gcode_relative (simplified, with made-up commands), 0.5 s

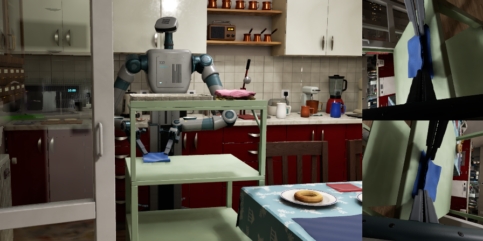R 468 -209 826, 78 34 -53, 56 0 83, 2. L 482 -89 825, 76 -39 -51, -56 0 -83, 2. Base. Camera 2793 -467 1301, -97 20 -12, 20 98 1

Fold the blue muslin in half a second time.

T1 G91 G1 X0.9 Y-0.8 Z2.8 A0.0 B0.0 C0.0 S14.3
T2 G91 G1 X1.0 Y0.4 Z3.0 A0.0 B0.0 C0.0 S17.7
